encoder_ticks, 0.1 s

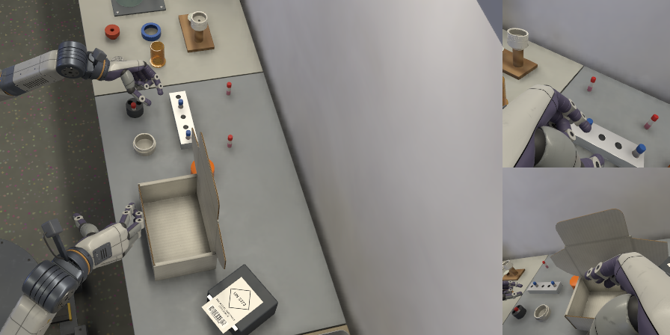R joints 16 54 11 129 87 -68 61, 460 -212 284, 3 85 -53, 100 -4 0, 96, tips 15 -10 124, 21 99 126, 4 104 126, -12 105 122, -28 103 103. L joints 15 21 -8 114 16 -65 75, 619 201 102, 49 -62 -61, -78 -62 0, 17, tips 15 -25 124, 15 -69 125, 7 -44 74, -10 -40 66, -22 -39 59. Torso joints 625. Camera 488 -866 1503, 20 49 -85, 97 -25 8
2227,2665,2172,3515,3037,1271,2739,96,15,-10,124,21,99,126,4,104,126,-12,105,122,-28,103,103,2222,2284,1957,3350,2234,1313,2902,17,15,-25,124,15,-69,125,7,-44,74,-10,-40,66,-22,-39,59,625

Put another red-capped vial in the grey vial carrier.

2227,2664,2172,3515,3038,1271,2739,96,15,-10,124,21,104,125,4,105,125,-13,105,122,-28,103,103,2319,2246,1918,3235,2247,1343,2875,17,15,-24,124,15,-69,125,7,-44,74,-10,-40,66,-21,-39,59,625
